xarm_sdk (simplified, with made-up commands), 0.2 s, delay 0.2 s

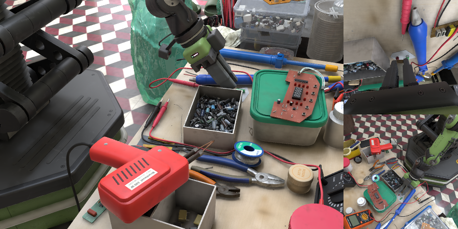R 499 174 38, 61 7 -79, -14 99 -1, 16. Camera 664 -508 494, -32 72 -61, 92 38 -4
arm.set_servo_cartesian([499.3, 173.9, 38.2, -179.2, 37.7, -171.7])
arm.set_gripper_position(140)

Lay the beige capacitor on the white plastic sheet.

arm.set_servo_cartesian([505.4, 173.7, 21.6, -179.2, 37.7, -171.9])
arm.set_gripper_position(88)
